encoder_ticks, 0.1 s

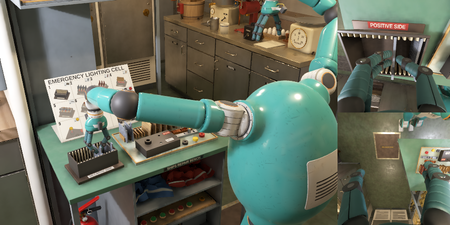R joints 155 79 -104 92 135 -114 -44, 328 -271 457, 0 0 -100, 0 100 0, 126, tips 0 -75 146, 12 74 147, -12 74 147. L joints 95 91 -100 83 -75 75 -79, 449 526 86, -1 6 -100, 4 -100 -6, 8, tips 0 13 145, 12 -11 146, -12 -11 146. Torso joints 482. Base. Camera -717 938 843, 75 -49 -45, -55 -83 -1
3814,2952,868,3091,3585,747,1548,126,0,-75,146,12,74,147,-12,74,147,3129,3078,908,2989,1193,2903,1146,8,0,13,145,12,-11,146,-12,-11,146,482,0,0,2048

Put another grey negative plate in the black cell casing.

3814,2952,869,3091,3585,747,1548,126,0,-75,146,12,74,147,-12,74,147,3131,3079,909,2990,1193,2906,1146,10,0,15,145,12,-14,147,-12,-12,146,482,0,0,2048
